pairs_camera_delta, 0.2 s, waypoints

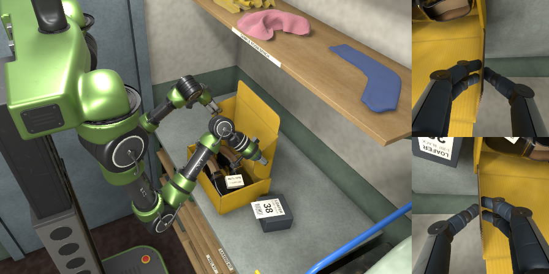R 197 80 1188, 46 33 83, -64 -52 56, 0, tips 0 -8 144, 12 7 145, -12 7 145. L 50 -117 1403, 58 50 64, -23 -65 72, 0, tips 0 9 144, 12 -5 145, -12 -6 145. Base. Camera 1975, 2 -74 -67

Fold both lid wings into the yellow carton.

R: position x=-9 y=-11 z=+10 rotation rx=-0.1 ry=+2.9 rz=+2.7 grip=+1 thumb thumb_x=+0 thumb_y=+20 thumb_z=-10 index index_x=+0 index_y=-17 index_z=-8 middle middle_x=+0 middle_y=-10 middle_z=-5 | L: position x=+7 y=+11 z=-13 rotation rx=+0.1 ry=-3.0 rz=-2.6 grip=+1 thumb thumb_x=+0 thumb_y=-18 thumb_z=-9 index index_x=+0 index_y=+15 index_z=-8 middle middle_x=+0 middle_y=+8 middle_z=-4 | base forward=+0 left=+0 turn_left=+0.0
